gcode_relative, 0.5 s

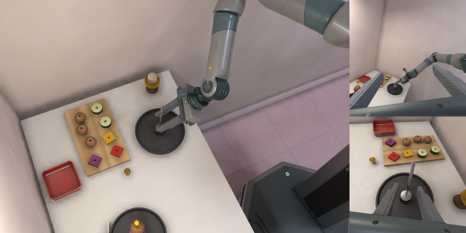R 538 -504 87, 59 -25 -77, -41 -91 -2, 48. L 428 95 524, 12 -99 -7, -91 -14 38, 128. Camera 859 -3 1285, -28 -37 -89, -86 50 6

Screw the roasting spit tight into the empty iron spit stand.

T1 G91 G1 X0.1 Y0.6 Z-33.6 A-2.7 B-4.2 C1.9 S47.6
